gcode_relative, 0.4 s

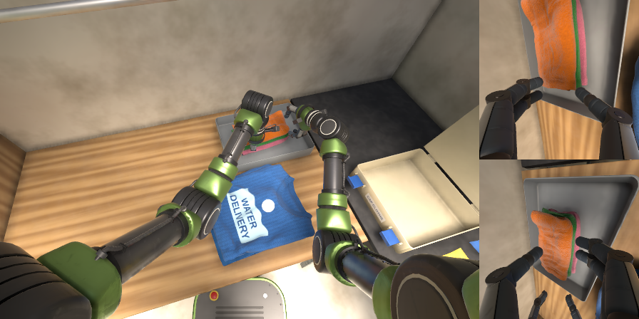R 713 -201 166, 49 25 -84, -74 -38 -55, 50, tips 0 -34 146, 12 33 147, -12 33 147. L 670 -45 156, 58 5 -81, -81 -6 -59, 50, tips 0 34 146, 12 -33 147, -12 -33 147. Base. Head 0 57. Camera 104 -1 860, 54 0 -84, 0 -100 0

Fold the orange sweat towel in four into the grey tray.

T1 G91 G1 X-0.5 Y-0.5 Z2.2 A0.0 B0.0 C0.0 S50.3
T2 G91 G1 X-0.6 Y-0.1 Z2.5 A0.0 B0.0 C0.0 S49.8
